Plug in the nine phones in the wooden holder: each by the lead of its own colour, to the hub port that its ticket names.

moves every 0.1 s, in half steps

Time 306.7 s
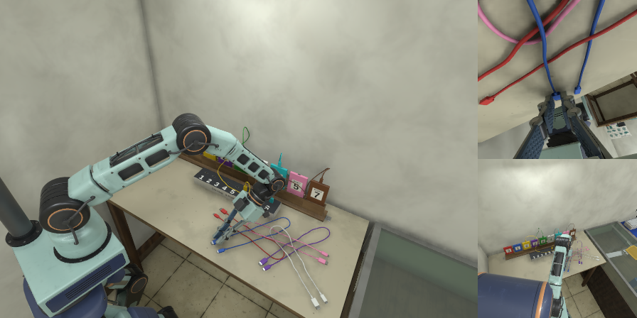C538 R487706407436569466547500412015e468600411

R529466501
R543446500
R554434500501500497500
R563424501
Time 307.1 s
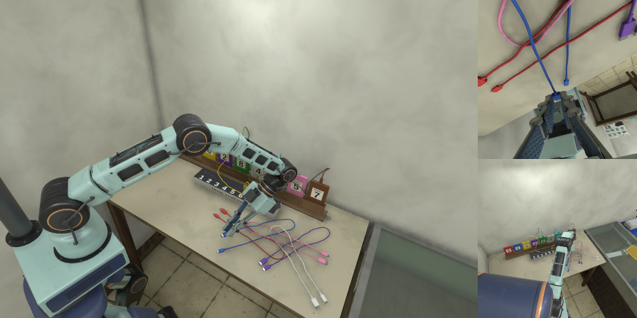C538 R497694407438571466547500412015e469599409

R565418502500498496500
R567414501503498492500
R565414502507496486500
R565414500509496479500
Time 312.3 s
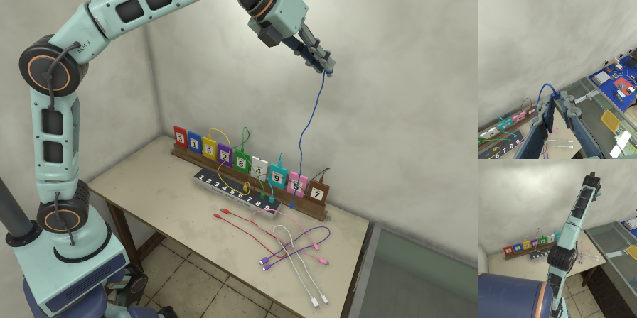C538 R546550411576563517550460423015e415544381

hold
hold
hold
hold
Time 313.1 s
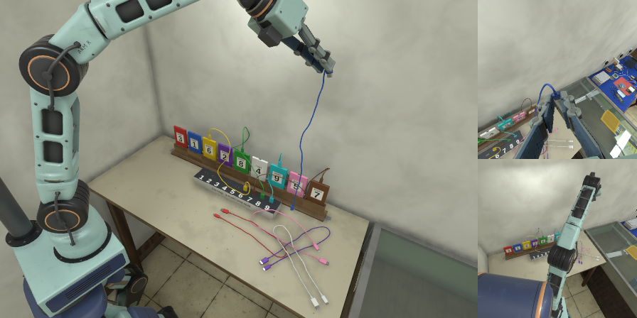C538 R546550411576563517551460423015e415544381

hold
hold
hold
hold
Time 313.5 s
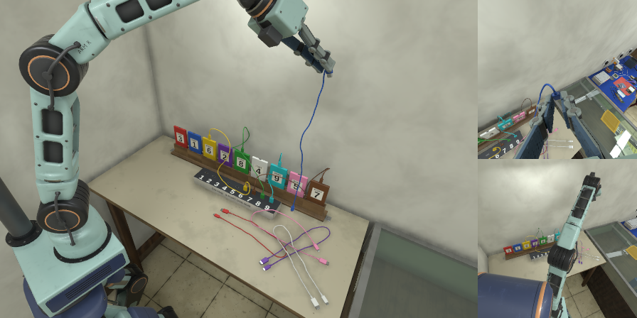C538 R546550411576563517550460423015e415544381

hold
hold
hold
hold
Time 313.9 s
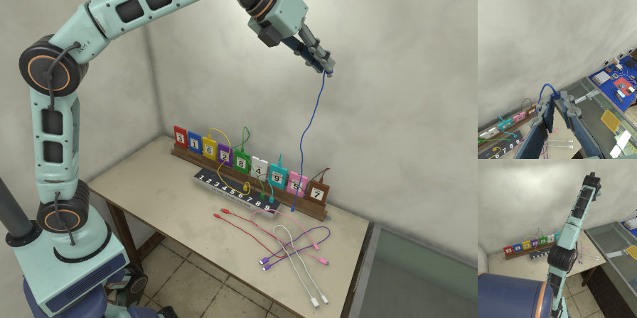C538 R546550411576563517550460423015e415544381

hold
hold
hold
hold
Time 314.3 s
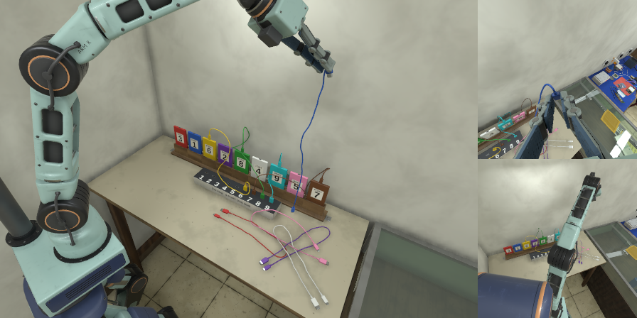C538 R546550411576563517551460423015e415544381

hold
hold
hold
hold
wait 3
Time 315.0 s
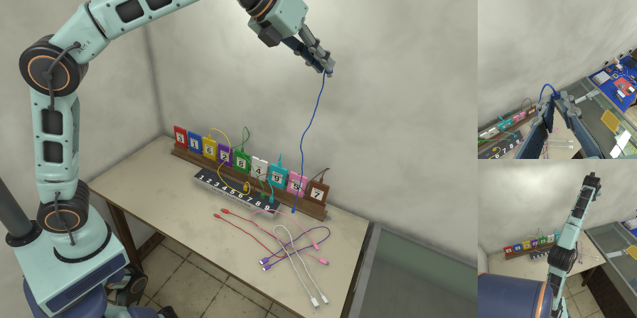C538 R546550411576563517551460423015e415544381

hold
hold
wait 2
Re495500509
hold
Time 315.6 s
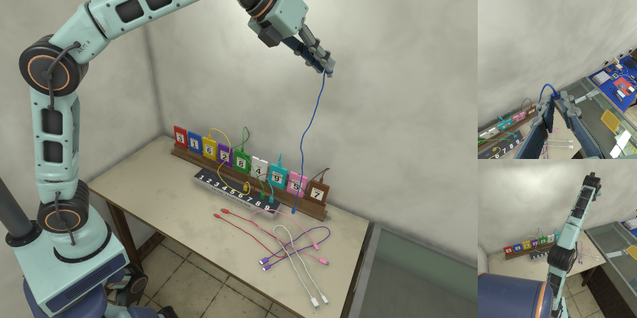C538 R546550410576563517550460423015e415544382

Re495502515
R500502500
Re496502517
Re497502519
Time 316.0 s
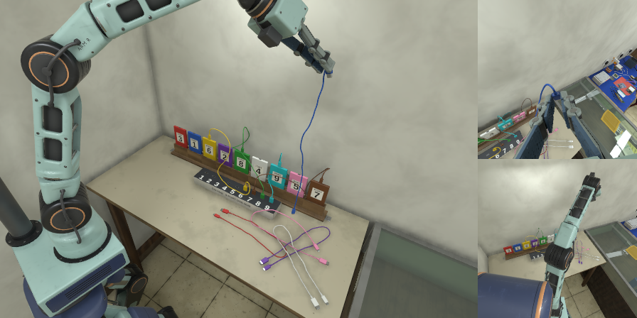C538 R546550411576563517550460423015e415544385

Re497502519
Re499504518
R498500501e498504516
R488490507502500499500
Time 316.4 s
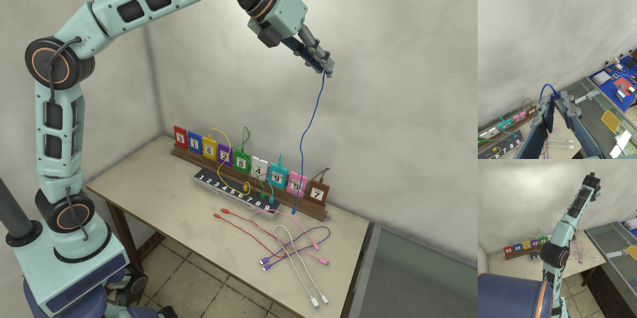C538 R545550411576563517550460423015e414545389

R470478516504498500500
R446476526506498504500
R427480538509496507500
R415490545511496506500
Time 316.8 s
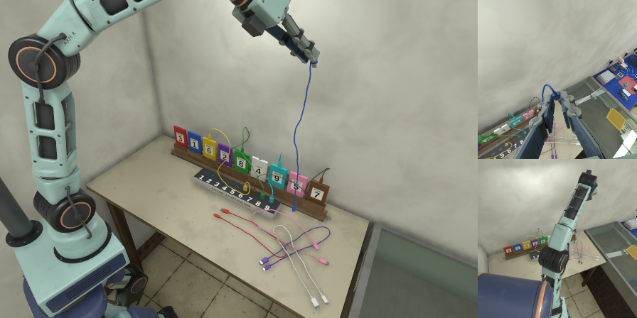C538 R535546416574563521552465422015e407543385

R406500546510496509500
R410504545508496514500
R422504542504496522500
R423506544499496530500
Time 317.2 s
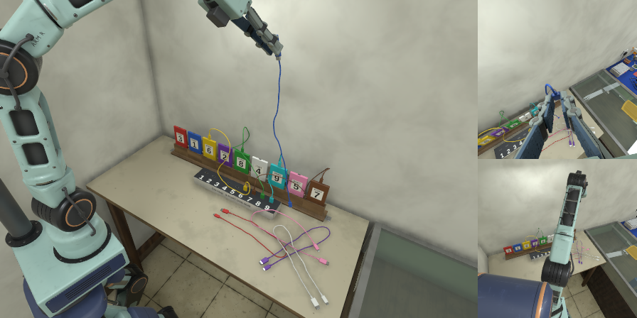C538 R516546426567569527557475422015e399541376

R414506550499496535500
R408506554500494532500
R405508553500494528500
R402508552501494523500
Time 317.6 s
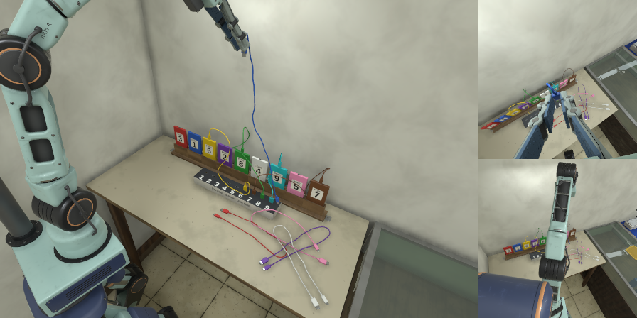C538 R496547436549582529564488424015e400542381

R402508552501492519500
R402508552502492516500
R404508551504492516500
R404508551504492516500
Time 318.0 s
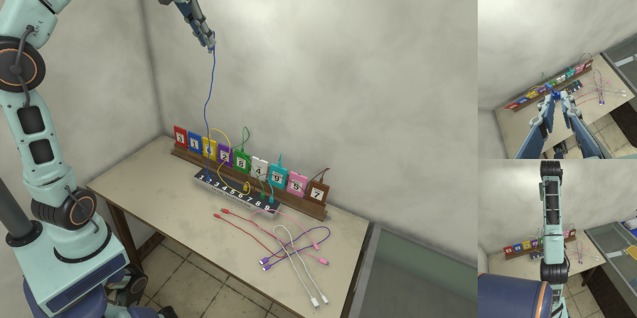C538 R475548447538587532569497428015e397541377

R404508551503492514500
R404508551502492514500
R406508551503490514500
R407508553503490512500
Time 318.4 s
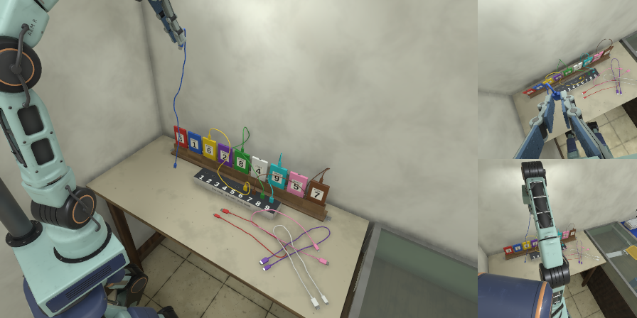C538 R454550458527589536573505432015e395541376

R404506551503490512500
R404508551504490511500e502500499
R404510551504490511500e504500499
R404508551504490511500
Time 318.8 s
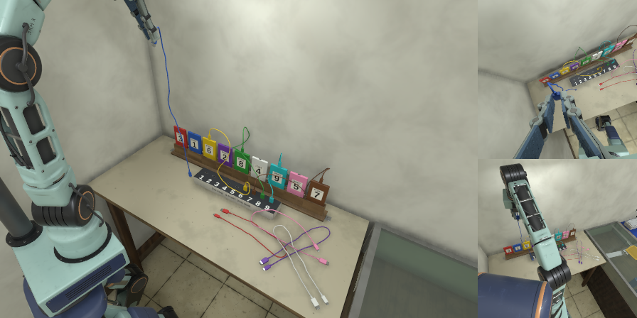C538 R433552469517590539577512437015e395541376

R403508554504490509500
R403508554502490510500
R404510551501490508500
R411524553499490507500
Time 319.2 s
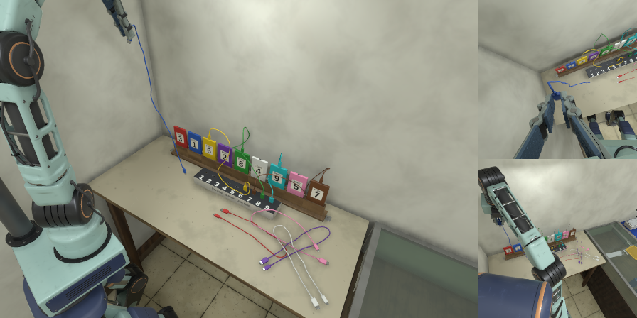C538 R411554480509591541580518443015e394541381

R419540552498490505500
R451566544491492504500
R487588531485494500500
R522596517479496496500
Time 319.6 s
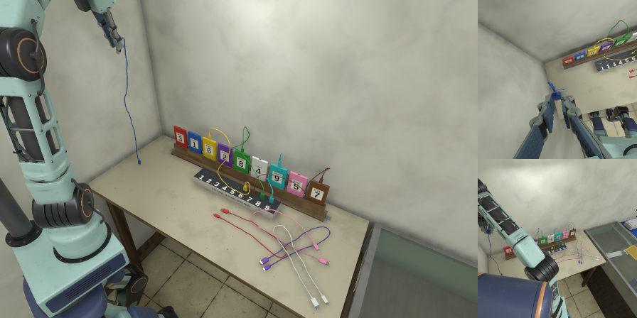C538 R400568489505594535583515446015e392542387

R546592503474496495500
R559590496473498496500
R562590494475500497500
R562590492477500496500
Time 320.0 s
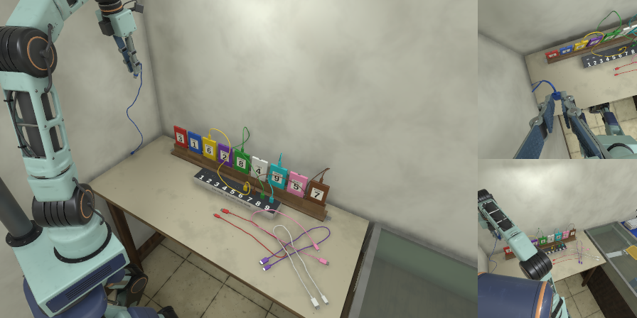C538 R411588489508598516584502446015e393543394

R562590492480498497500
R562588492485498500500
R563588490489500500500
R561586491495500498500
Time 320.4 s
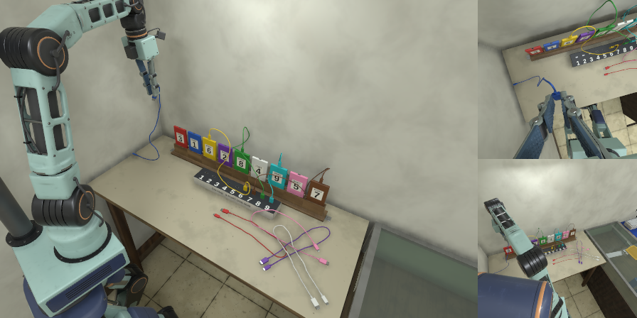C538 R425607488508600504585495447015e395545400

R561590491e503502507
R560588489504500499500e503500501
R559588487509500496500
R561588486515500494500
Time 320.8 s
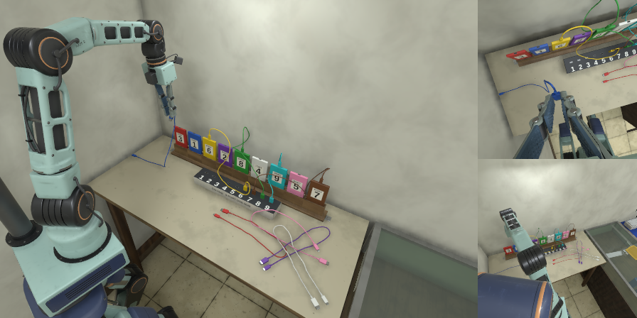C538 R438627485510599506585495447015e396545402

R559586487519500493500
R558588488522500491500
R556590488526498490500
R551592492531498485500
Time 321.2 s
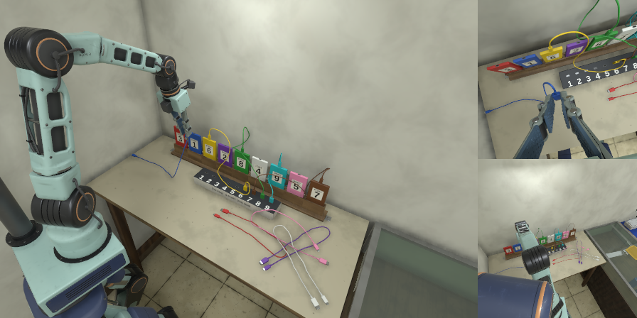C538 R451647483515597521585498447015e398545399

R545594495532500483500
R533578497528500484500
R522554500523498487500
R515546500521498487500
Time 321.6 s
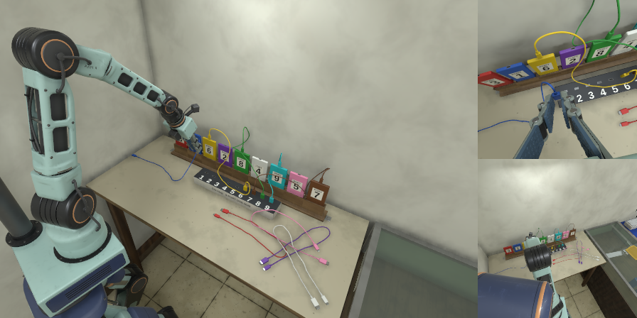C538 R459664482525588540585500447015e402545399

R513542501520500490500
R513542501514500492500
R513542501510500494500
R510540504509500494500
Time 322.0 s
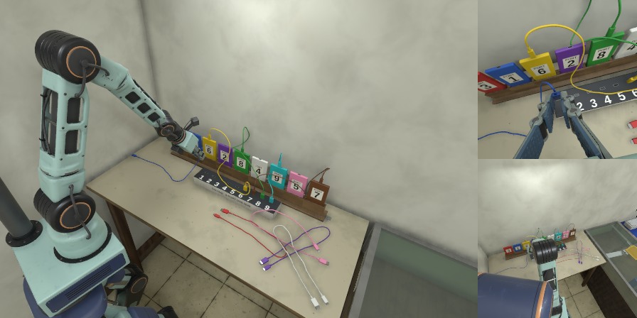C538 R462673481531581549585499447015e413547400

R509540505510498494500
R507548508509498496500
R509560511507500497500
R507558512506500498500
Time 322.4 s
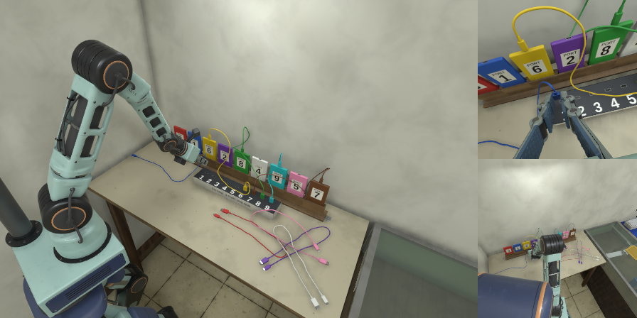C538 R464684483534577554585500447015e428554403

R506542509
R503524503
R501510502
hold
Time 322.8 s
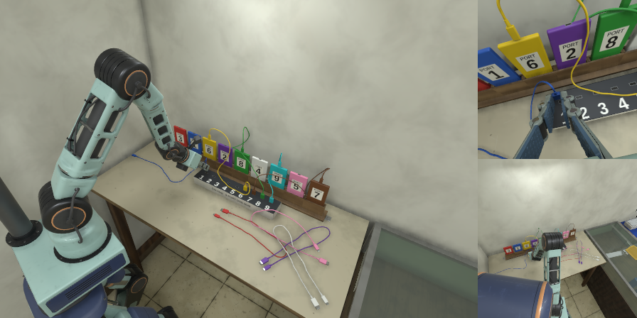C538 R465690484534576556585500448015e434558407

hold
R501502497
R502508495502500499500
R503512492
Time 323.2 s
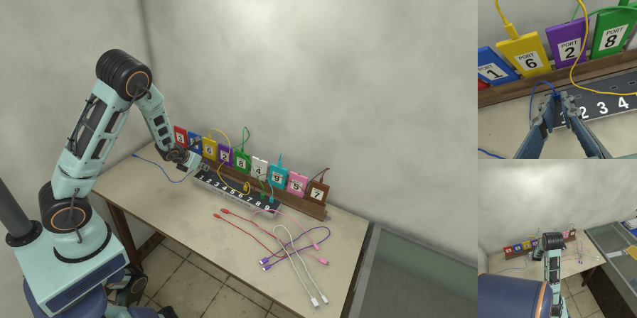C538 R465692483535575556585500447015e435559407

R504512494
R501512497
R499512498
R500512500
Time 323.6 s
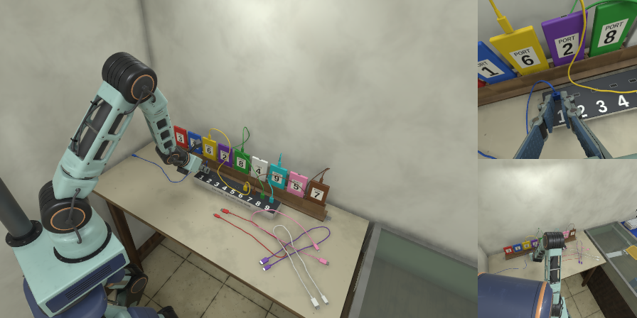C538 R465694483535575556585500447015e437561407

hold
R500506500
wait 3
R500512500
R500518500
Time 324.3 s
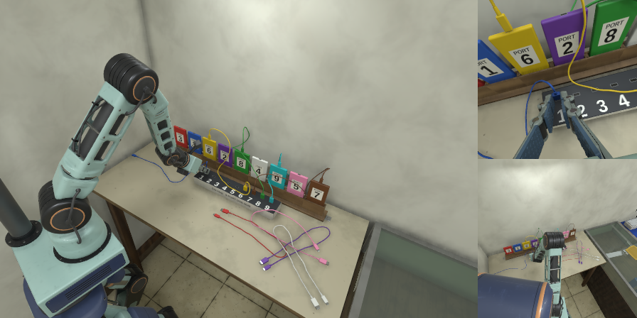C538 R465695483535575557585500447015e438561408

R500522500
R499524498
R499522498
R499524498
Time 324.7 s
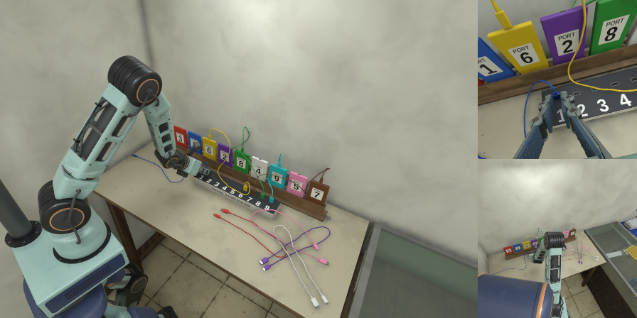C538 R465696483536573558585500448015e440563409

hold
R500522500
R500516500
R500508500
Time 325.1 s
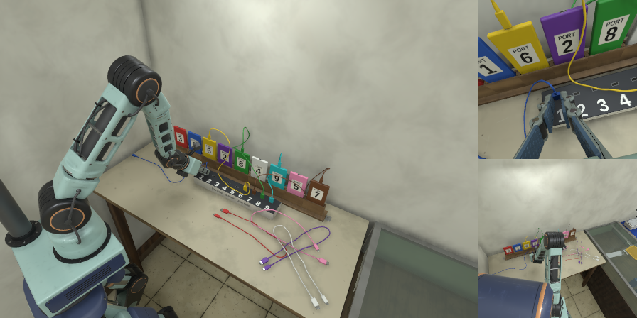C538 R465696483535574557585500448015e440563409

R500502500
R500498500
R500498500
R500498500500500500500
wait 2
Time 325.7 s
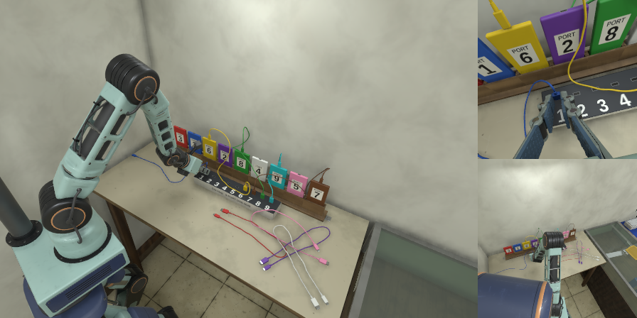C538 R465695483535575556585500447015e438562409

R500498500500500500510
R500498500500500500508
hold
hold
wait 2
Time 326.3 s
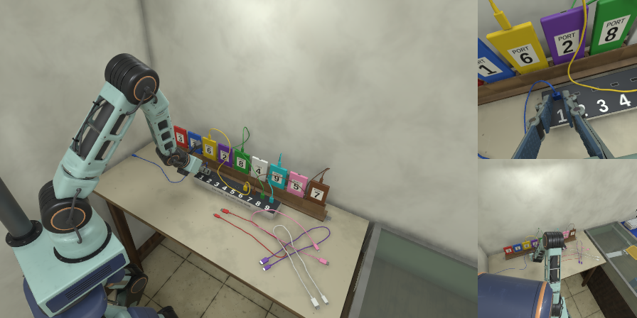C538 R465695483535575556585500447023e438562408

R494490491500500500497
R486476482
R468462480501502504500
R451456485503506512500
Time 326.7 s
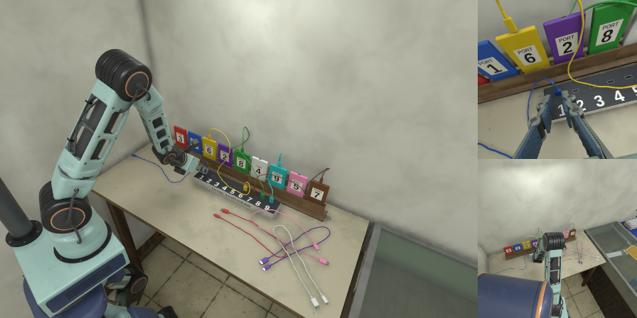C538 R462690480534575556585501447020e434557405

R438464501504510522500
R431476517506512530500
R438490527505514533500
R445494531505516533500
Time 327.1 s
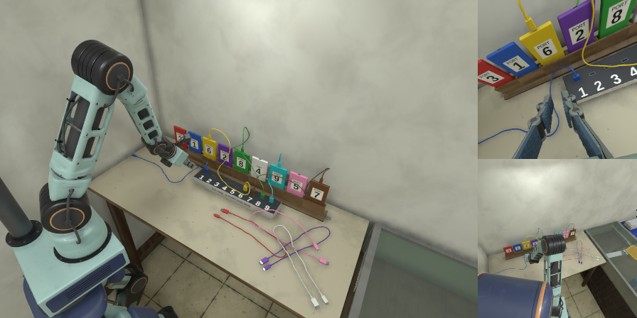C538 R448685482524579556578519440020e427552400

R450498531505516535500
R457500526505516533500
R461500526503516533500
R460498525501514534500
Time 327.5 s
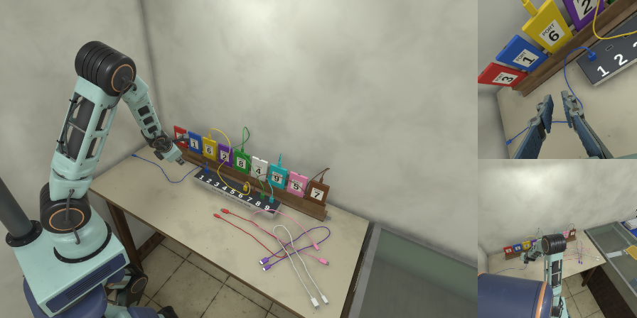C538 R438685488511582556562538431020e429553401

R462498524500514532500
R464500523500516532500
R465500525498518533500
R466500522496516534500
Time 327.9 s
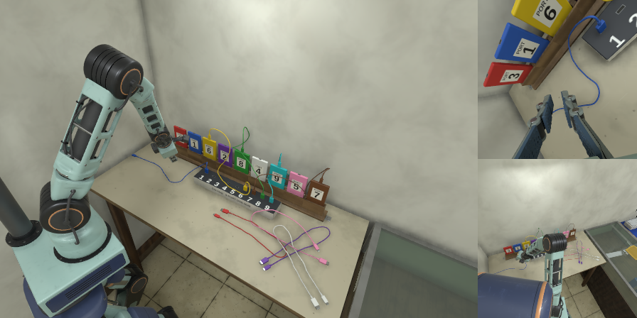C538 R430684493497584554542550424020e432555402

R463500521496516532500
R466498522496516532500
R466500522494516533500
R468500522493516531500
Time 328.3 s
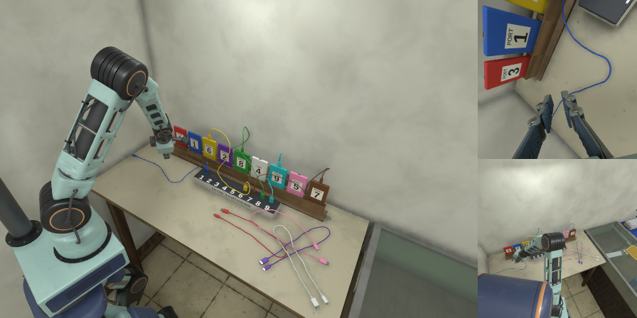C538 R422684498483584552519554418020e434558406

R464500523491516532500
R466500522490518530500
R464500523489518530500
R464500523489516530500
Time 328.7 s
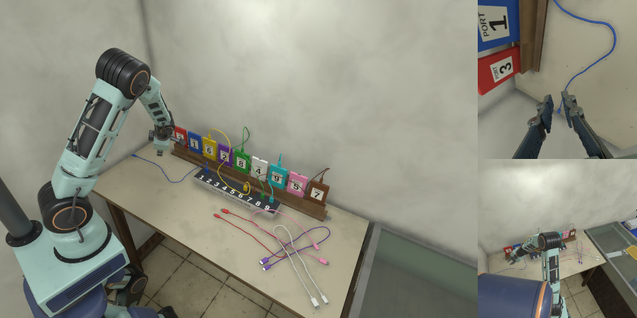C538 R415684503471583548495549413020e433560411

R464502523487516531500
R462502524486516529500
R461500526486516529500
R459500527484516530500
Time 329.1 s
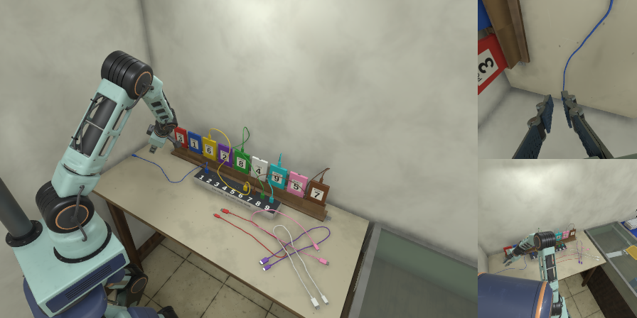C538 R406685508458580544475536410020e433564418

R457502528483514528500
R454504529483514528500
R448510532481514527500
R447518534481514527500
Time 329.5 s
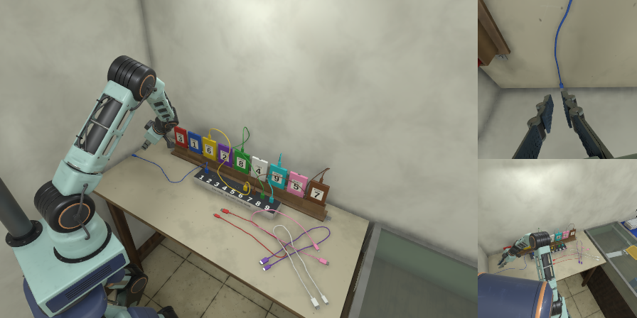C538 R396686515446575538459516410020e432569427

R448532532484512524500
R457542528486510519500
R473544517492506512500
R487540510
